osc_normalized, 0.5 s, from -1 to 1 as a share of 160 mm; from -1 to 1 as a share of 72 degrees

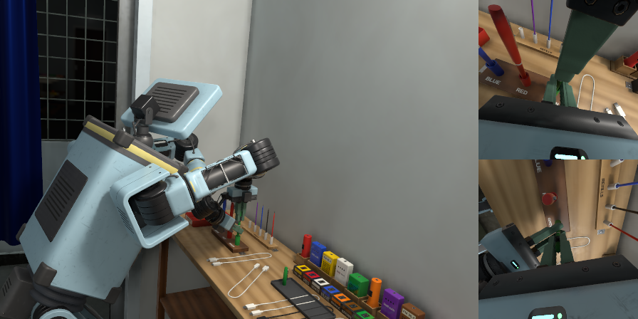R 517 -36 129, 1 0 -100, 100 -6 1, 9. L 518 -35 78, 83 4 -56, 5 -100 -1, 9. Base. Camera -399 -1254 678, 58 79 -21, 82 -57 9

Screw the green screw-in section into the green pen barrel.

[0.003, 0.003, -0.003, 0.001, -0.001, 0.029, 0.57, 0.000, 0.000, 0.000, 0.000, 0.000, 0.000, 1.00, 0.000, 0.000, 0.000]
